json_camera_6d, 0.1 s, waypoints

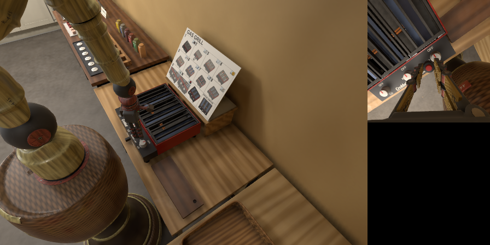R -212 43 970, 2 63 78, -1 78 -63, 28. Base. Camera 946, 0 -62 -78
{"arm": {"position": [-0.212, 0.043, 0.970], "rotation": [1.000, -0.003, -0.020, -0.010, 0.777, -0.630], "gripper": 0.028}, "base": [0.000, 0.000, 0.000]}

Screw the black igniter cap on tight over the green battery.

{"arm": {"position": [-0.232, 0.039, 1.009], "rotation": [0.995, -0.079, 0.055, 0.096, 0.778, -0.621], "gripper": 0.018}, "base": [0.000, 0.000, 0.000]}
